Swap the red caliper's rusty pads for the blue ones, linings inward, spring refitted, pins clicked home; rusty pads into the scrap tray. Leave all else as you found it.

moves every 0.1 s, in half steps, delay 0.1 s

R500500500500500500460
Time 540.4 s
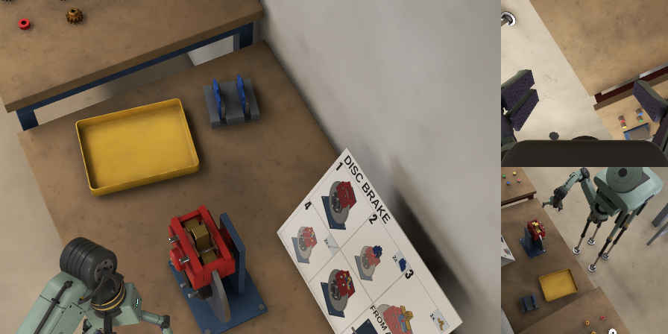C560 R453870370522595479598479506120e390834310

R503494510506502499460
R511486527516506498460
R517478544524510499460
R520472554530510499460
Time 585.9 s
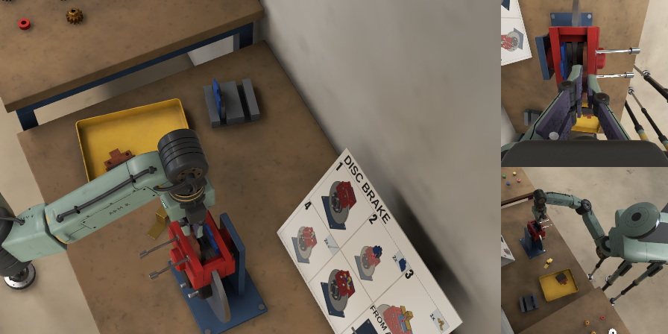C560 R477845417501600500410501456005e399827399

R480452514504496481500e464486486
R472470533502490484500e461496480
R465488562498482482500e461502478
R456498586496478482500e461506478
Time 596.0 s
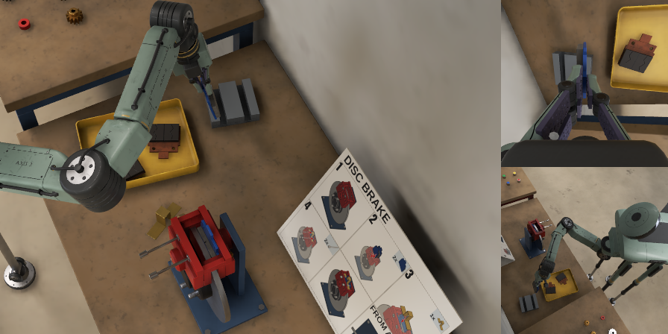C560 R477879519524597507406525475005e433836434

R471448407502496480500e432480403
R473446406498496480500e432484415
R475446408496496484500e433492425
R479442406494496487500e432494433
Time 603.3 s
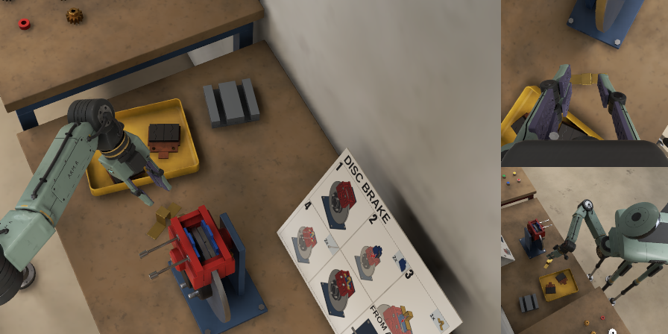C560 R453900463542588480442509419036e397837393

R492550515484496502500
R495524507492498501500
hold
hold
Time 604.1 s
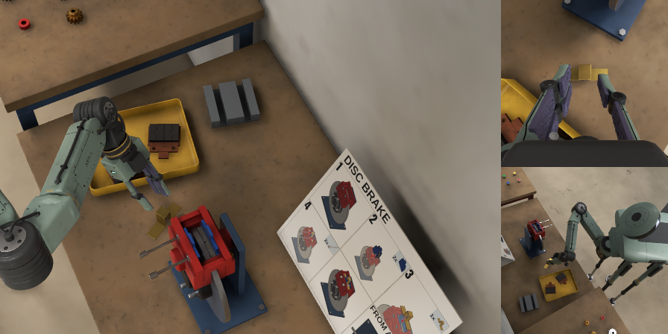C560 R453911465541587472444500417036e405839397

R521544488e508518499
R519542488
R515534490
R509520495
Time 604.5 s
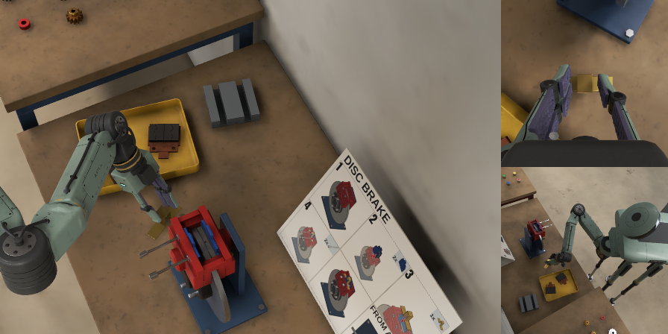C560 R457920463541587472443500418036e406843397

hold
hold
hold
R500500500500500500474
hold
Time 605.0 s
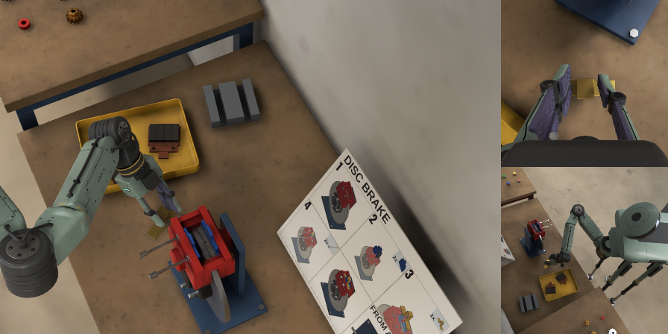C560 R457921462541587472443500418036e406844397

hold
hold
hold
hold
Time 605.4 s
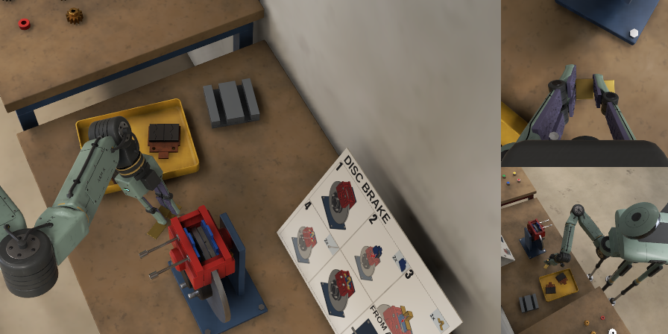C560 R458921462541587472443500418022e406844397

hold
hold
hold
hold
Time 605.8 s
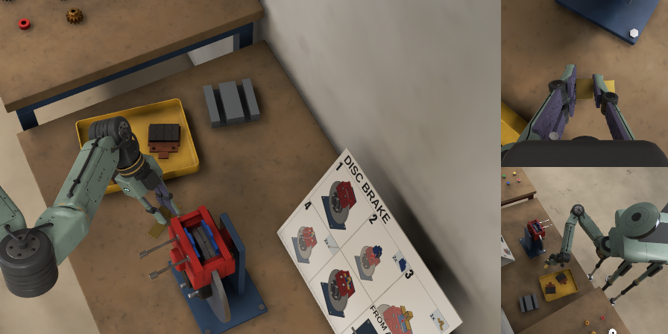C560 R458921462541587472443500418021e406844397

R500476500
R500452500
R500428498500496500500e473460495
R502414496500490502500e462462488
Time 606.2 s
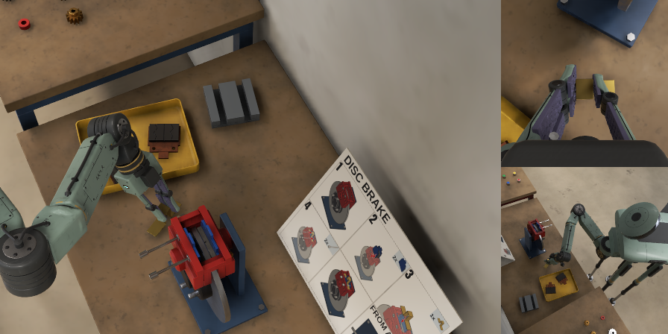C560 R457915463541587472444500417021e403840396

R504402496500482504500e461496474
R505398493503476506500e461508474
R507396491502472504500
R507392493500470504500
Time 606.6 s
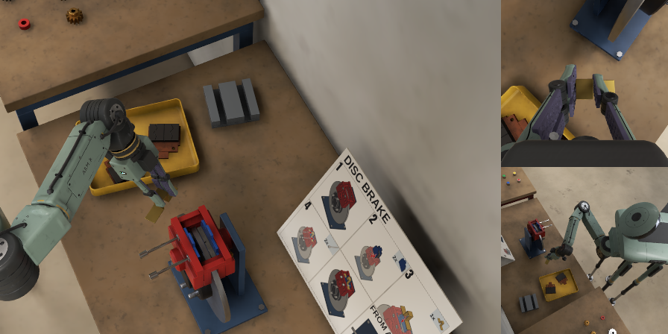C560 R458894461542588479456500410021e394838391

R505390493500470504500
R505390493500470504500e473484493
R507392491500470502500e477482497
R507392491500470502500e488486499
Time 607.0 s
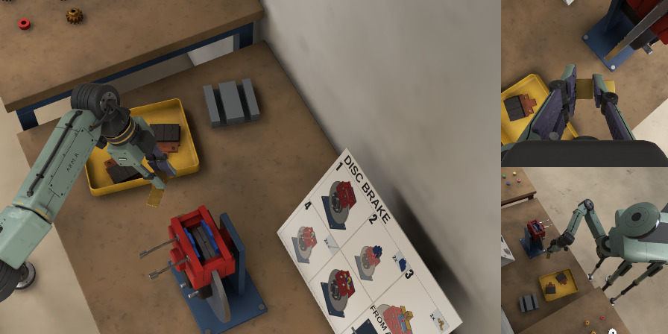C560 R459871460544589490477500403021e389835390

R509396491502470500500e494490501
R510406485502470500500e488482503
R519422470500470500500e484490498
R527446453500470498500e491514491
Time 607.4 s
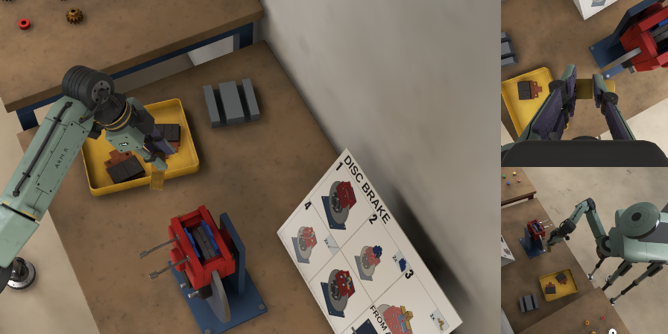C560 R461852458544590499496501400021e387833390

R541472433502472498500e494536483
R549492418502472496500e496548480
R552502409502472496500e496552480
R553504405499470494500e502548486
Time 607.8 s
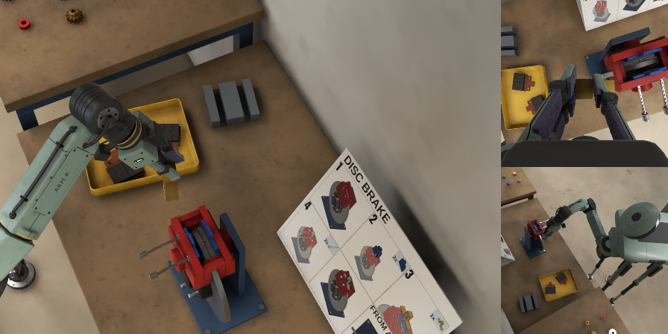C560 R470844442544589511521502402021e385841386

R554504409499472494500e507540491
R549504418499474492500e507530495
R539504435499480494500
R525502455500488496500
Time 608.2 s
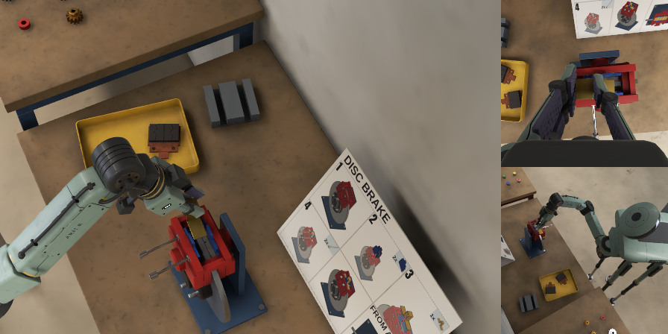C560 R480845424545587521540501408021e387848385

R514500478
R505500493498498498500
hold
hold
